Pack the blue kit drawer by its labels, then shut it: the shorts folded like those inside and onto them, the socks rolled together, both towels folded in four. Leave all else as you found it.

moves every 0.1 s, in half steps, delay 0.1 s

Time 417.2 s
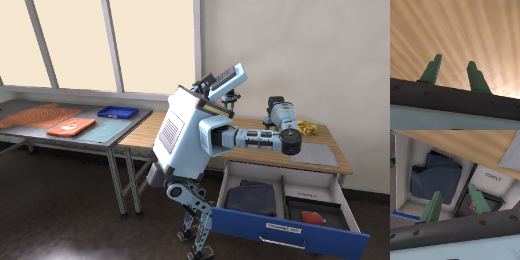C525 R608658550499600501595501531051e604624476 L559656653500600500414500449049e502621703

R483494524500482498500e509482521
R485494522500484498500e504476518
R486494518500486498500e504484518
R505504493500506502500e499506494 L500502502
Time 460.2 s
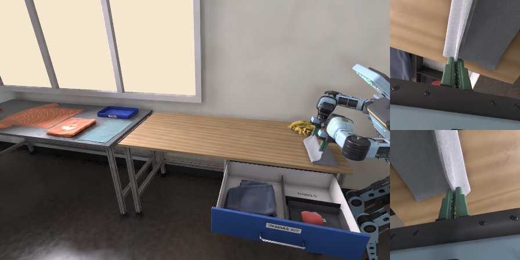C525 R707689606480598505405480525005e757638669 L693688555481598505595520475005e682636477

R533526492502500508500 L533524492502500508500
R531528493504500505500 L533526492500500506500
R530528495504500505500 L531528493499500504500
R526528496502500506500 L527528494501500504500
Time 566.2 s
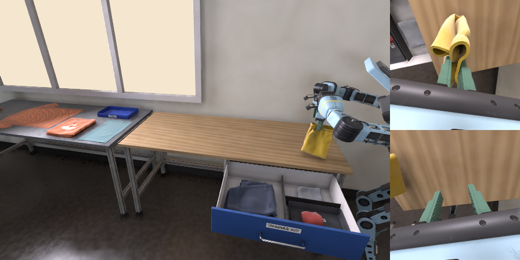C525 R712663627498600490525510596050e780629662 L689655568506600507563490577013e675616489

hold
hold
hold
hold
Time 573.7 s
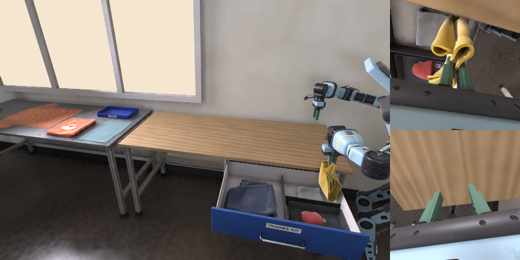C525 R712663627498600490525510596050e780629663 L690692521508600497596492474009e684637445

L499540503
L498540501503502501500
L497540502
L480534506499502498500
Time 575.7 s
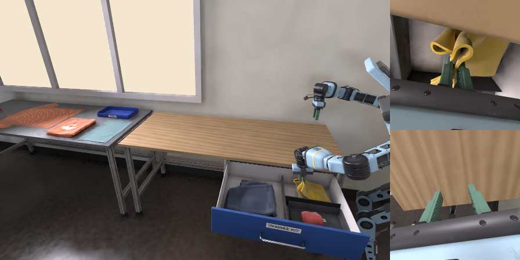C525 R712663627498600490525510596050e780629662 L658731531514599496595485474009e679653465

L480542506
L483538503
L488534503
L489526502
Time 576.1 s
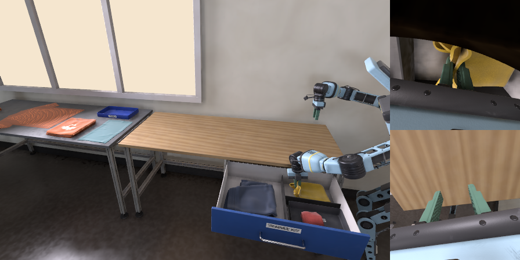C525 R712663627498600490525510596050e780628662 L653741532516599496595484474009e680658472

L494520501499502498500
L498512501
hold
L500500500
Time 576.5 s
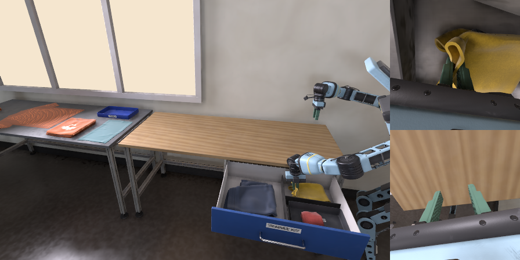C525 R712663627498600490525510596050e780628662 L652744533516599495595483474009e680659474

L500500500500500500500
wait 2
L496498500501500502515
L491498501500500504519
L488498503501500506500
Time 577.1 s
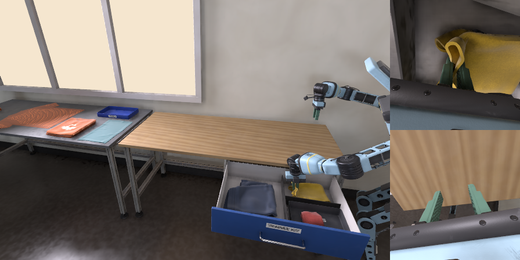C525 R712663627498600490525510596050e780628662 L652744533515599496595484474009e680659474

L486498504503500508523
L484496505504500510500
L483494506504502510521
L483494506502502511500
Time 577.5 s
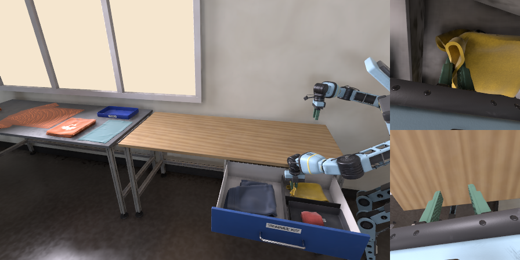C525 R712663627498600490525510596050e780628662 L648744534509600498596491475025e680659473

L485496502502500511495
L485498502504500510500
L486498504503500508496
L488496503
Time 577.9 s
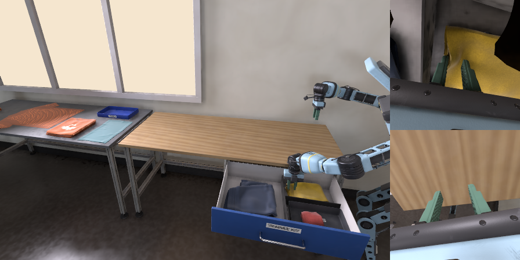C525 R712663627498600490525510596050e780628662 L645743534501600500597499474022e680658472

L490492504
L492478503
L494462501500500500504
L498442497e492466479
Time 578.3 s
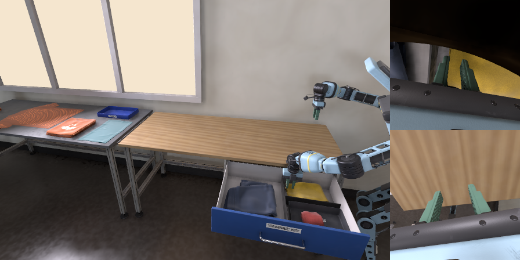C525 R712663627498600490525510596050e780628662 L643739535500600500597500474022e679656472

L505426492500500500505
L512420485
L519422478500500500504
L523428473
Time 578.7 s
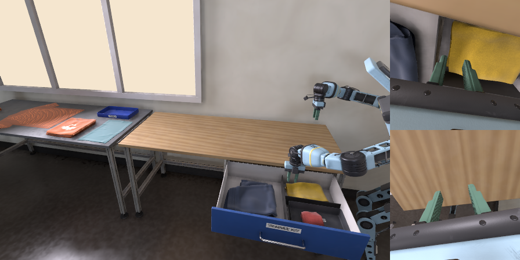C525 R712663627498599490525510596050e780629662 L644723533500600500597500474034e678648464

L526428470500500500504
L528430466
L530432465499500498503e512464452
L530434465
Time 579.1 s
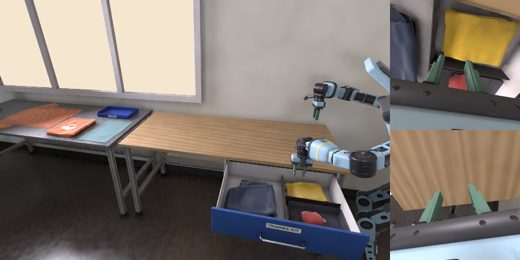C525 R712663627498599490525510596050e780628663 L650707525499600500597501474041e680640453

L531434466499500498504
L531432466
L529430468501500497503
L523438473
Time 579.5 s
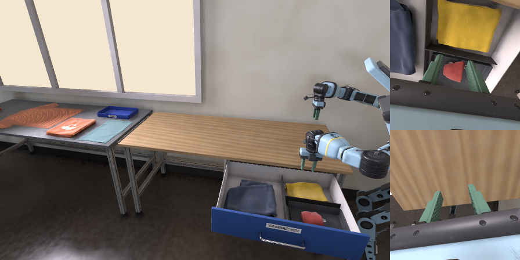C525 R712663627498599490525510596050e780628662 L656694519499600500596501474045e683636446

L519446481
L511456488
L507466493
L504482495
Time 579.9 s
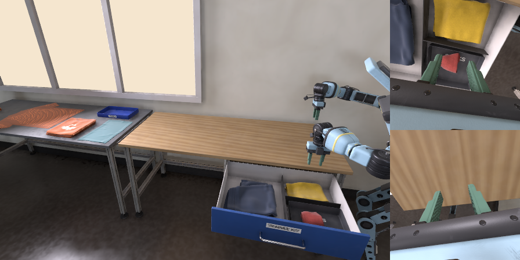C525 R712663627498599490525510596050e780628662 L661680514500600500596500474048e686632440

L502494499500500500505
hold
L501502502500500500497
L500502500
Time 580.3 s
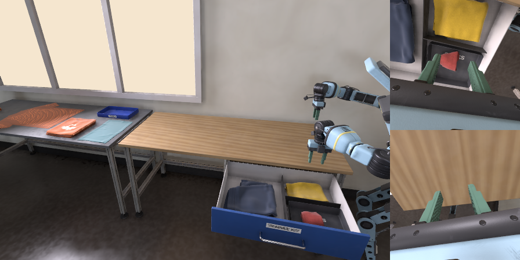C525 R712663627498600490525510596050e780628662 L661679513500600500597500474053e686632440

hold
hold
E508499
E532498
E564496
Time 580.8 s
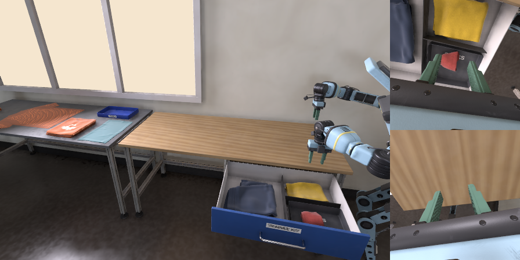C525 R712663627498600490525510596050e780628662 L661679513500600500597500474050e686632440

E596493
E616492
E619492
E604493
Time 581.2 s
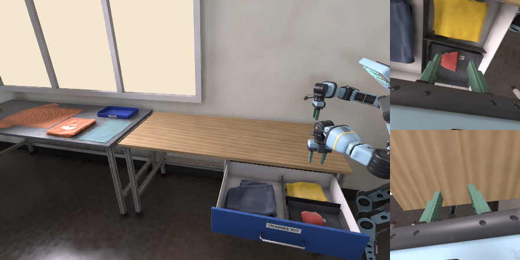C525 R712663627498600490525510596050e780628662 L661679513500600500597500474050e686632440

E573495
hold
hold
hold
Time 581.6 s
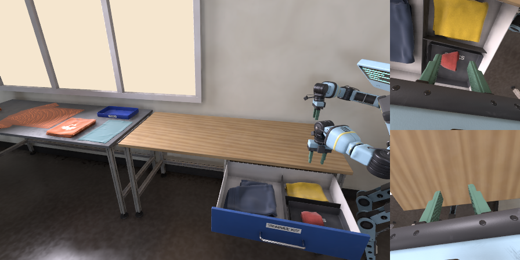C525 R712663627498600490525510596050e780628662 L661679513500600500597500474050e686632440

hold
hold
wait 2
L498500489500500500503
L494500477502500500497
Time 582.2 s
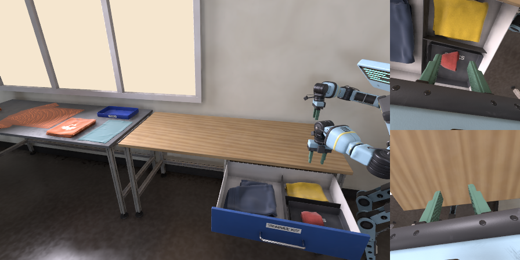C525 R712663627498600490525510596050e780628662 L661679513500600500596500474050e687632439

L492500468504500499500
L491500464504500499500
L488502457504500499497
L487504451504500499494
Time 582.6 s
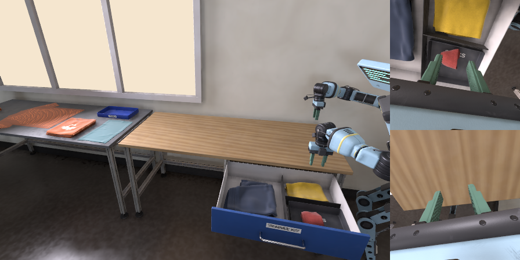C525 R712663627498599490525510596050e780628662 L660679507501600502597500474047e690631435

L486506444504500499500
L487506440507500497497
L484508434509498498500
L483510430506498499496
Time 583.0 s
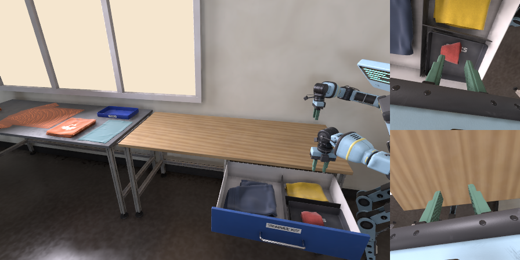C525 R712663627498599490525510596050e780628662 L656680493502600508597500474038e700631423

L484514426507500497500
L482516423509500498496
L483518421509500498500
L483520421509500498497
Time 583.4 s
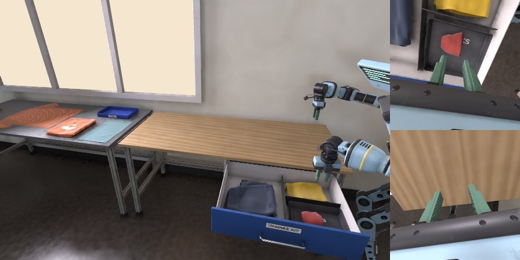C525 R712663627498599490525510596050e780628662 L652684476504599514597500474030e709629416

L483524421509500498500
L484528424509500498496
L486530424509500498500e521502486
L486532426506500499496e514506489
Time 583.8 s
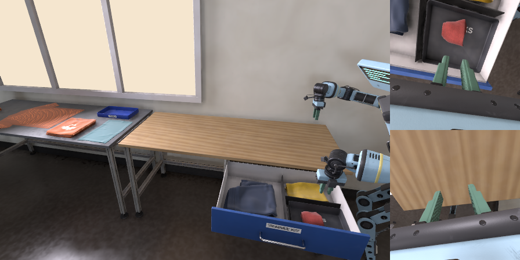C525 R712663627498599490525510596050e780628662 L649688461505598520597500474023e714628413

L485536428506500499500
L485538428509500498496
L487546430509500498500
L488548435509500498496
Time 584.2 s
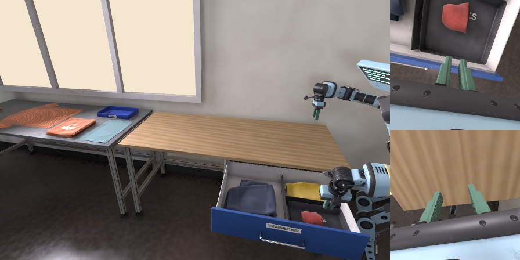C525 R712663627498599490525510596050e780629663 L645698442507596527597500474015e715629412

L489552439509500498500
L491558441507500497500
L491562449506500499500
L494562458506498499496
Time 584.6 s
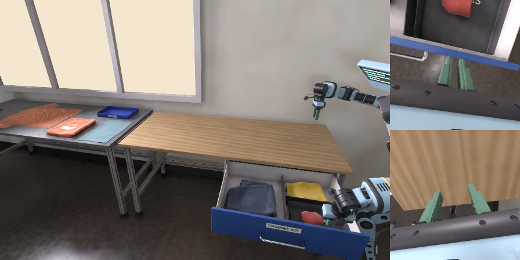C525 R712663627498599490525510596050e780629663 L643708431509594532596500474011e712631414

L496562469506498499500
L498560479506500499500
L500556488504500499500
L501552494504500499495
